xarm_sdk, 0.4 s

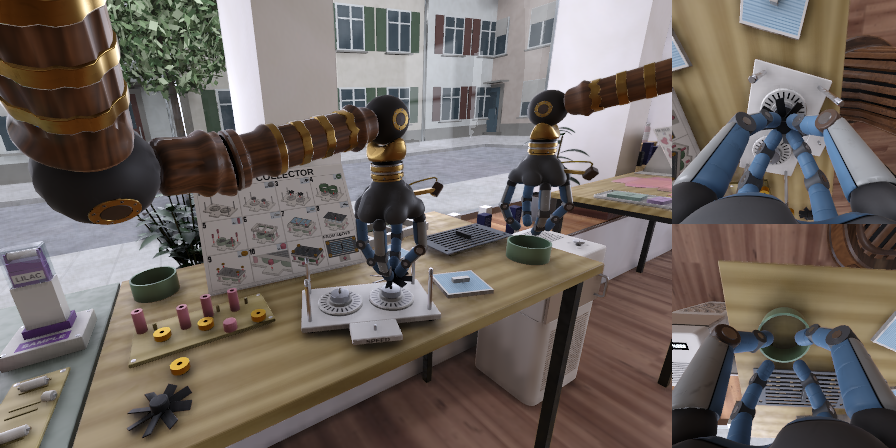R 435 -605 94, 0 0 -100, 72 70 0, 49, tips 0 -34 179, 35 0 179, 0 34 179, -35 0 179. L 462 -157 91, -1 -3 -100, -82 -57 2, 16, tips 0 19 178, 20 0 181, 0 -17 179, -17 1 181. Base. Camera 8 219 378, 83 -47 -31, -51 -86 -6
right.set_servo_cartesian([434.8, -604.7, 93.5, -179.9, -0.1, 134.2])
right.set_gripper_position(213)
right.move_thumb(0.0, -34.4, 178.8)
right.move_index(35.3, 0.0, 179.1)
right.move_middle(0.0, 34.1, 178.8)
right.move_ring(-35.2, -0.1, 179.2)
left.set_servo_cartesian([461.8, -156.8, 91.4, 178.6, -1.2, -55.5])
left.set_gripper_position(72)
left.move_thumb(0.0, 18.6, 178.4)
left.move_index(19.5, -0.1, 181.0)
left.move_middle(0.2, -17.5, 179.1)
left.move_ring(-17.4, 1.0, 180.5)
base.move(0.0, 0.0, 0.0)

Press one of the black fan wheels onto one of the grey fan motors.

right.set_servo_cartesian([434.9, -604.6, 93.6, -179.8, -0.1, 134.2])
right.set_gripper_position(214)
right.move_thumb(0.0, -34.1, 178.5)
right.move_index(35.8, 0.0, 178.8)
right.move_middle(0.0, 34.0, 178.5)
right.move_ring(-35.5, -0.1, 178.5)
left.set_servo_cartesian([461.5, -155.7, 75.6, 178.7, -1.3, -55.6])
left.set_gripper_position(7)
left.move_thumb(0.0, 11.9, 174.9)
left.move_index(3.0, -0.2, 172.5)
left.move_middle(0.1, -5.8, 172.7)
left.move_ring(-4.4, 0.0, 173.5)
base.move(0.1, 0.0, 0.0)
